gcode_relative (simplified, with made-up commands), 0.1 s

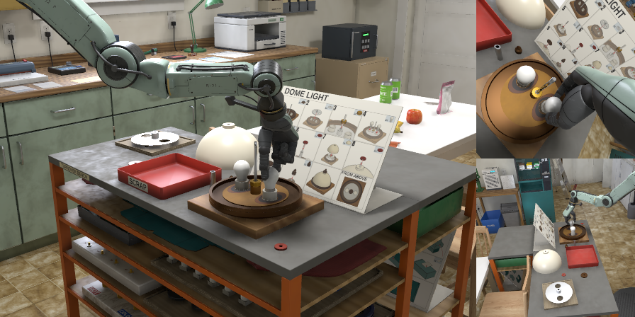R 676 -201 117, -19 -17 -97, 73 63 -26, 22, tips 20 27 149, 20 84 150, 8 53 76, -13 51 68. Base. Camera 147 -1456 606, 32 90 -31, 94 -34 -1

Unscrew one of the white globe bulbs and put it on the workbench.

G91 G1 X-0.4 Y0.3 Z-0.2 A0.0 B0.1 C7.0 S6.6
